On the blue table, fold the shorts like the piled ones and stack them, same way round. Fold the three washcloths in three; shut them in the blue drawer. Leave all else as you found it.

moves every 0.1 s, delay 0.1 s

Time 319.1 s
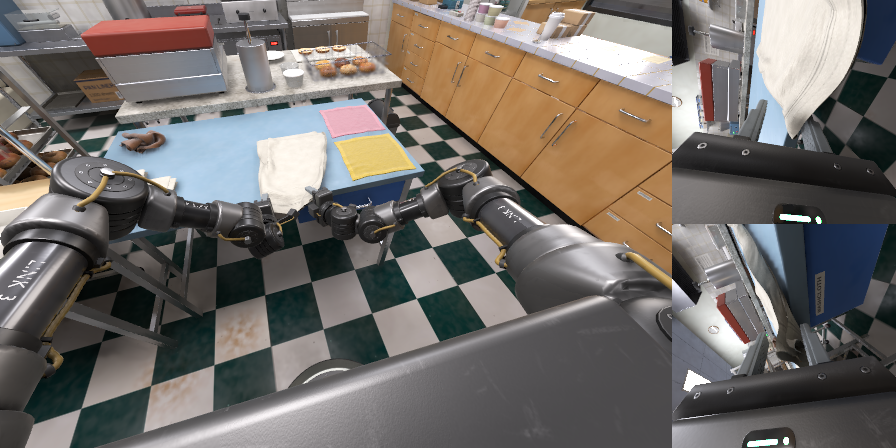C552 R477636390446530579509595470045e573583341 L443636381477531592509595470046e411561310 E486552

hold
R500501499500500500494 L500502499500500500493
R500502499500500500487 L500503499500500500487
R500504499 L500504499
R500504499500500500492 L500503499500500500484
R501504498 L500504498
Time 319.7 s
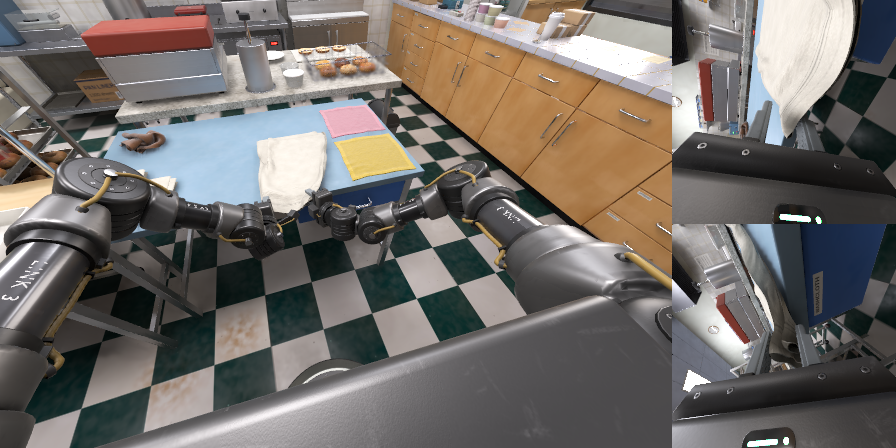C552 R477637389446530579509595470026e573584340 L444637381477531592509595470027e412562310 E486552

R501503498500500500490 L500504498500500500493
R501504499500500500490 L500504499
R500504499500500500495 L500503499501499500490
R500504499 L500503499501499500493
R500504499500500500496 L501504499500500500497
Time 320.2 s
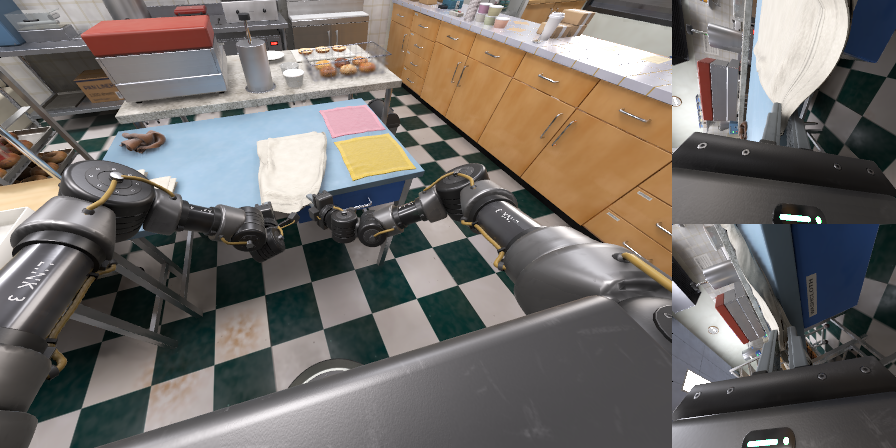C552 R478639388446530579509595470012e573586340 L444639380476531592509595471010e413563310 E486552

R500504499 L501504499
R500503498 L501504498
hold
hold
R500500500
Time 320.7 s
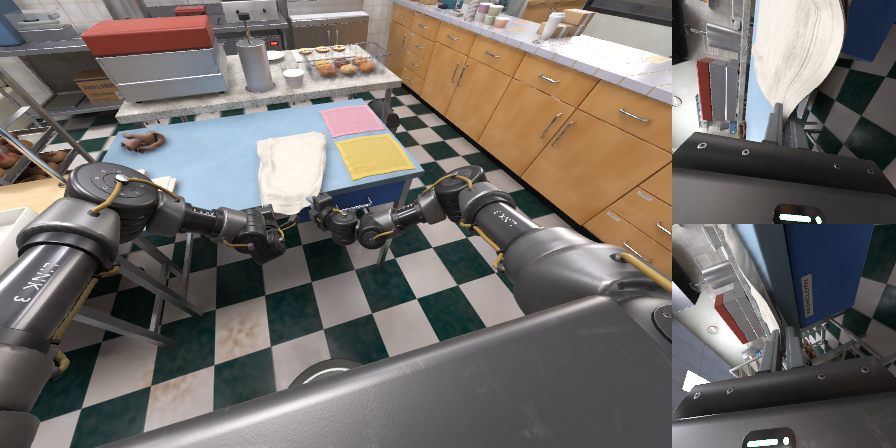C552 R478640388446530579509595470007e572586340 L444641379476531592509595470006e414564310 E486552

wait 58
R500500500500500500507 L500500500500500500508
hold
hold
hold
hold
hold
hold
hold
hold
hold
hold
hold
hold
hold
hold
hold
hold
hold
hold
hold
hold
hold
hold
hold
hold
hold
hold
hold
hold
hold
hold
hold
hold
hold
hold
hold
hold
hold
hold
hold
hold
hold
hold
hold
hold
hold
hold
hold
hold
hold
R500500500501500500493 L500500500500500500493
R500500500501500500493 L500500500500500500493
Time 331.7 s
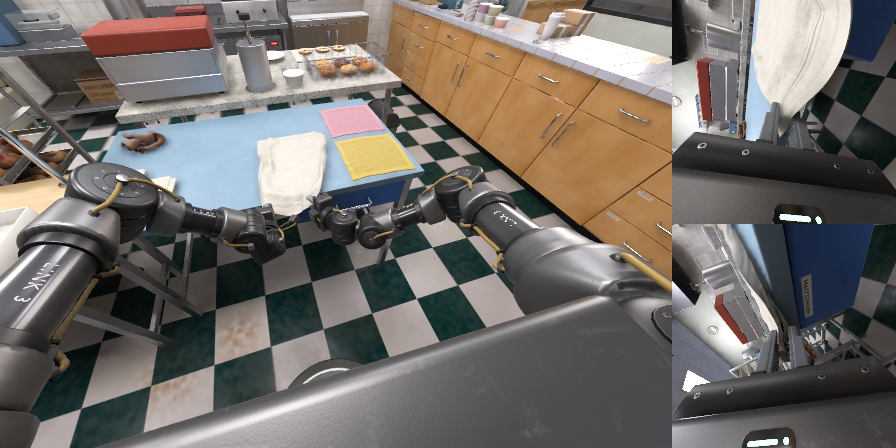C552 R478640388446530579509595470014e572587340 L444641379476531592509595470014e414564310 E486552

R500500499500500500494 L500500500500500500493
hold
hold
hold
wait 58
R501491501497500499500 L499491500498500499500
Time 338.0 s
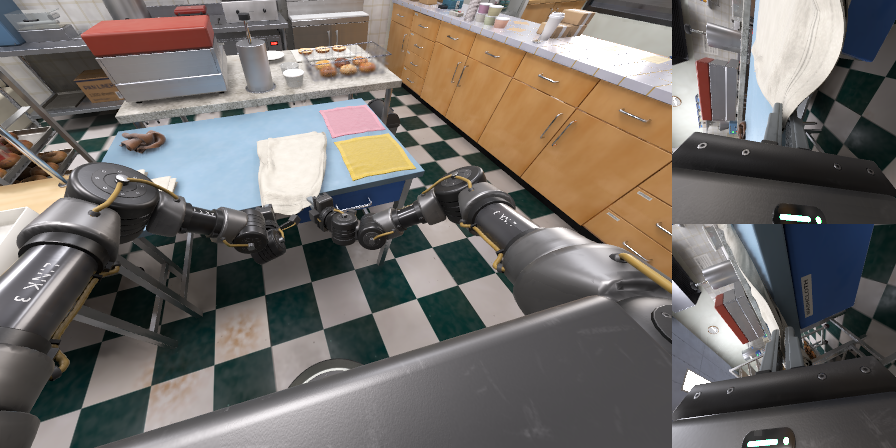C552 R478640388447530579509595471006e572587340 L444641379476531592509595470007e414564310 E486552

R502483502494500498500 L499483500495500498500
R503475503493500498500 L499476500493500497500
R502476501493499497500e514476506 L499477499492500498500
R501475501491499497500e512475506 L499476500491500498500
R500474501490500497500e509476506 L499476501490500497500e479501491
